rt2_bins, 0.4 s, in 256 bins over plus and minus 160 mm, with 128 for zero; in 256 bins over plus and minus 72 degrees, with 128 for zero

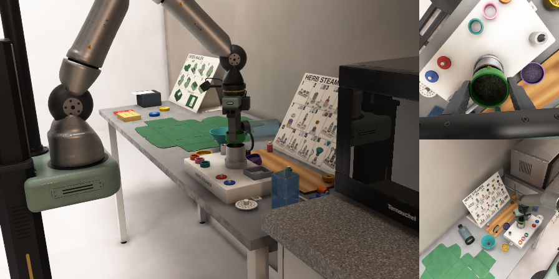R 477 -116 142, 0 0 -100, 65 76 0, 57. Base. Camera -117 -1217 491, 40 87 -28, 90 -43 -4

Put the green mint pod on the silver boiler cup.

0 128 128 115 128 128 128 151 128 128 128
